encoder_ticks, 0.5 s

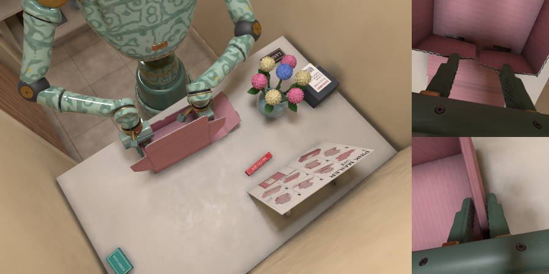R joints 32 42 -66 106 44 -82 84, 427 -200 41, 43 0 -90, 6 -100 3, 18. L joints 45 13 -66 89 84 -118 18, 406 40 81, 0 0 -100, -100 -9 0, 53. Torso joints 440. Base. Camera 851 -131 1148, -33 14 -94, 42 91 -1
2414,2523,1298,3259,2548,1110,2999,18,2565,2201,1297,3061,3000,705,2252,53,440,0,0,2048

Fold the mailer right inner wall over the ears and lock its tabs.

2332,2540,1296,3248,2289,1283,3030,13,2561,2199,1296,3052,2989,715,2244,54,440,0,0,2048
